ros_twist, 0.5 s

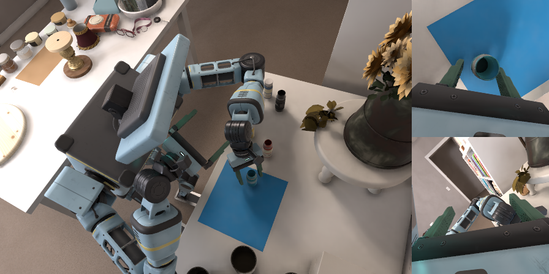R 381 40 354, 27 96 -7, 87 -27 -41, 110. L 483 74 31, 31 -29 -91, -68 -74 1, 65. Camera 627 -276 993, -33 39 -86, 89 43 -14

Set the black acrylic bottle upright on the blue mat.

right_twist: {linear: {x: 0.000, y: 0.000, z: 0.000}, angular: {x: 0.00, y: 0.00, z: 0.00}}
right_gripper: {position: 0.110}
left_twist: {linear: {x: -0.083, y: 0.121, z: 0.117}, angular: {x: 0.12, y: 0.08, z: 0.81}}
left_gripper: {position: 0.065}
